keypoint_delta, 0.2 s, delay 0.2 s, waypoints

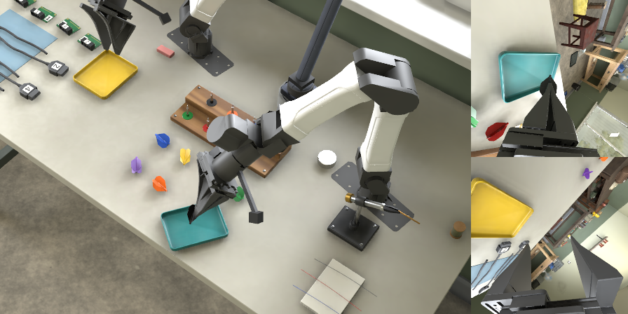R -243 1243 1234, -38 60 -71, 46 -54 -70, 75. L -28 1308 824, -67 72 -21, -67 -70 -25, 0. Camera 1371, 3 80 60, 100 -4 0

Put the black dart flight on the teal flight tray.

L500506500
